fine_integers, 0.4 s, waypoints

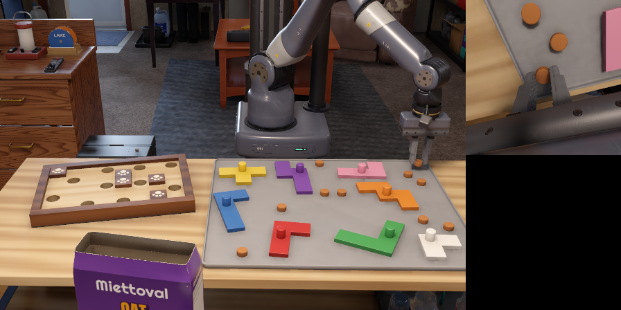R 382 369 899, 0 0 -100, 0 -100 0, 20. Base. Camera 1685 -47 1548, -90 -4 -44, -4 100 -1
38243,36949,89912,31394,-2,-41,2018,0,0,0

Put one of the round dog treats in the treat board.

38475,28905,93645,31408,0,-1,1859,-13,-103,4
